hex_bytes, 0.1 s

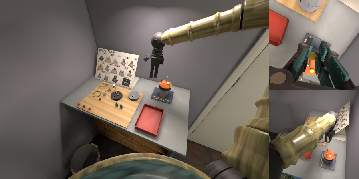R 137 423 616, 0 100 1, 23 0 97, 17. Base. Head -13 43. Camera 1522, 0 68 73, 100 0 0

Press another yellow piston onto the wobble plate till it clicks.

6F180481A80F8157C3EC2800800800800800
